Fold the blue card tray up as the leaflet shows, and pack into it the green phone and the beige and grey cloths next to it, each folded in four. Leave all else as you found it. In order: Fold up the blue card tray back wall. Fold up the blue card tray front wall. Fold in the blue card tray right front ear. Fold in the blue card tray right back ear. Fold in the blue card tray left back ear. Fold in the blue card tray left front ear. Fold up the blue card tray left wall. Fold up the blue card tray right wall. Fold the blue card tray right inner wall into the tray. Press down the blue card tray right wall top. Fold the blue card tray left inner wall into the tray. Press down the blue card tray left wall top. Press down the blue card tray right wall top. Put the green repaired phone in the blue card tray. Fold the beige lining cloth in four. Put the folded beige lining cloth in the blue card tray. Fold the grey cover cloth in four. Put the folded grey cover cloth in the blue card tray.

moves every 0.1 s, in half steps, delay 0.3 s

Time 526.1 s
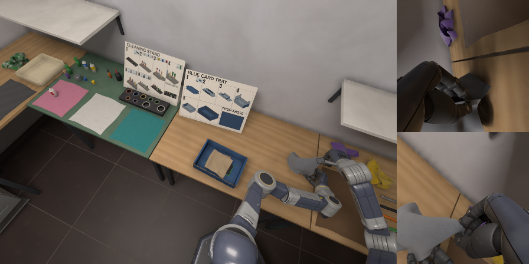C560 R661701326515599503540491591000t515544623i521557626m504555625r488550622l473553609e679692243 L657736321471567568407499462000t515459625i521446626m504447626r487452622l472450610e572688296

Lt501486495i499507497m501505497
Lt502476492i498513495m501509496
Lt502473490i499515494m501511495
hold
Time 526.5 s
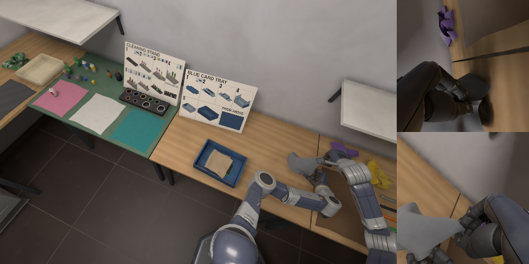C560 R661701326515599503540491591000t515544623i521557626m504555625r488550622l473553609e679692243 L657736321471567568407499462000t515459626i521448626m504448627r487453622l472451610e572688296

Lm501510495
hold
Li495513495
hold
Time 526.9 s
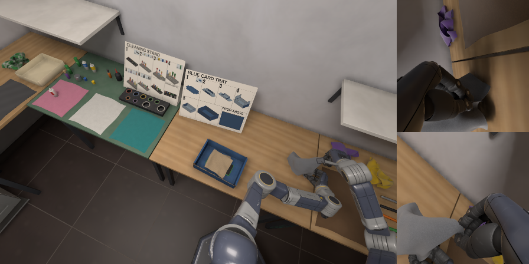C560 R661701326515599503540491591000t515544623i521557626m504555625r488550622l473553610e679692243 L657736321471567568407499462000t517455625i525449626m504450627r487453622l472451610e572688296

hold
Lt501476490i496515494
hold
hold
hold
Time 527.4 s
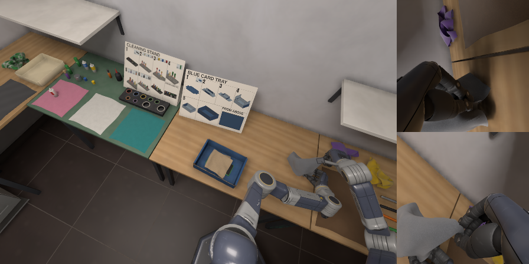C560 R661701326515599503540491591000t515544623i521557626m504555625r488550622l473553610e679692243 L657736321471567568407499462000t516456625i522448626m505451626r487453622l472451610e572688296

hold
R497498497501498502500 L491496495500506500500
R497496497 L484494489498512499500t502475490e475496520
R497496495501500504500 L478492483496520499500i498516494
R498496493502500507500 L470488481494526498500
R497494491504498507500 L463484476494530500500t502474489
R495492490504498507500 L460482473494534500500i501517493
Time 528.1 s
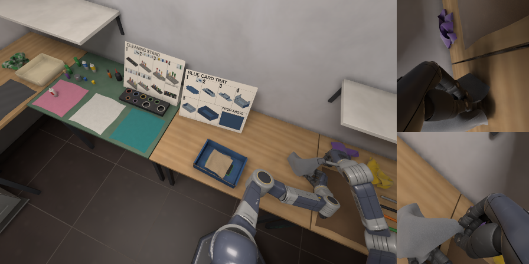C560 R660701326513599504540491591000t515544623i521557626m504555625r488550622l473553610e679693242 L655735320476568570405499469000t516456625i521448626m504451626r487453622l472451610e567688300

R495492490504498507500 L459480475492536500500
R495494490503498509500 L458480479492534500500e424486531
R493494488503498509500 L460478482492534500500i494514494
R494492486504498507500 L461476484491536502500m500510495
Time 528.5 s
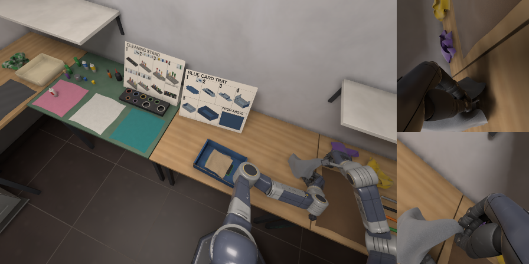C560 R660700324507599507539491591000t515544623i521557626m504555625r488550622l473553610e680695240 L648732314494571570400498493000t517456625i523448626m504450627r487453622l472451610e551688307

R492492485503498509500 L460476486491536502500
R490492484503498509500e506506487 L460476486493534502500i500516494
R491490483504498507500 L464476489495532509500
R491490483505498506500 L468476495497528516500e474428515
